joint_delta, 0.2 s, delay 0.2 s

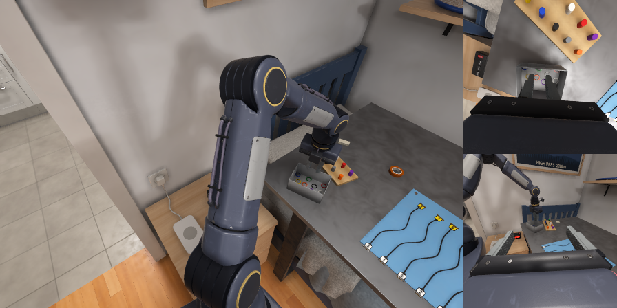R joints 15 16 -2 124 74 74 27, 418 -94 260, 24 97 -7, 96 -23 14, 110. L joints 25 29 8 91 -31 49 27, 515 398 85, 10 5 -99, 49 -87 0, 23. Torso joints 521. Camera 41 71 698, 31 61 -73, 88 -47 -2

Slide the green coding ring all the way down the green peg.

L500540491485495489503500
